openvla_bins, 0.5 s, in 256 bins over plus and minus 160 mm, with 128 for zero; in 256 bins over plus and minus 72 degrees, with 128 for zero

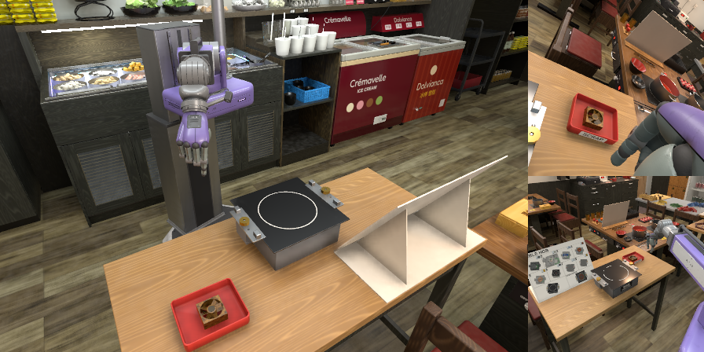R -154 -26 818, 0 84 54, 8 54 -84, 18, tips 14 22 121, 15 73 123, 6 37 87, -9 32 78, -18 32 70. Base. Camera 668, 0 -84 -54

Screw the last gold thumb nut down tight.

98 94 124 128 97 109 50 128 128 128 128 128 128 128 128 128 128 128 128 128 128 128 128 128 128
